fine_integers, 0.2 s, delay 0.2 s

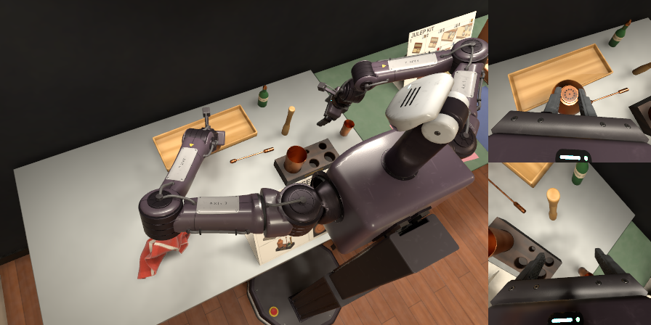R 471 -198 203, 34 2 -94, 67 -70 23, 98. L 545 254 201, 54 -26 -80, -44 -90 -1, 32. Base. Camera -97 488 1260, 41 -25 -88, -42 -90 6
47056,-19843,20297,27524,11579,4963,9785,54489,25396,20071,27823,-6424,9337,3219,0,0,0

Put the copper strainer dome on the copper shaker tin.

47032,-19859,20268,27525,11581,4965,9785,49266,16288,21676,26018,-9808,8757,2239,-15,0,0
